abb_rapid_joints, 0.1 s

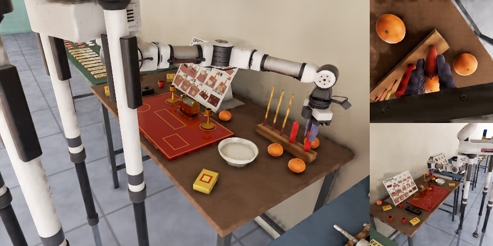R joints 21 85 91 65 94 87 -35, 627 -515 99, 0 0 -100, -77 -64 0, 19. Torso joints 680. Base. Camera -311 -653 631, 69 52 -50, 60 -80 1
MoveAbsJ [20.6,84.6,91.2,64.7,94.5,86.6,-35.5], vmax, fine, tool0;
g_MoveTo 18.9;
Set_torso [679.6];
Set_base [0.0,0.0,0.0];

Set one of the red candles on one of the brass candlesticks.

MoveAbsJ [20.3,86.0,90.4,65.4,93.6,87.8,-35.8], vmax, fine, tool0;
g_MoveTo 0.4;
Set_base [-0.2,0.1,0.0];
